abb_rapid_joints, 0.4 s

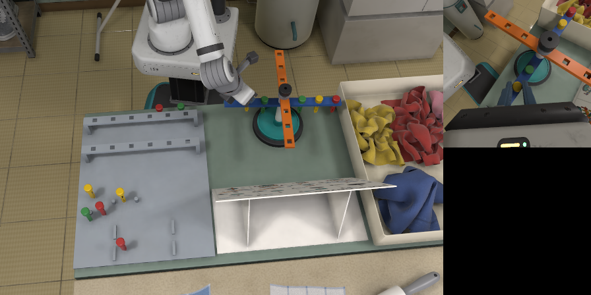R joints -28 16 114 32 65 -129, 377 294 165, -38 34 -86, 65 76 2, 21. Torso joints 470. Camera 1157 313 1208, -50 -6 -87, -13 99 1
MoveAbsJ [-28.5,16.0,113.6,32.0,65.3,-128.7], vmax, fine, tool0;
g_MoveTo 20.6;
Set_torso [469.8];

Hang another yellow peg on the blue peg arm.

MoveAbsJ [-28.5,17.1,114.5,32.5,63.4,-129.8], vmax, fine, tool0;
g_MoveTo 0.0;
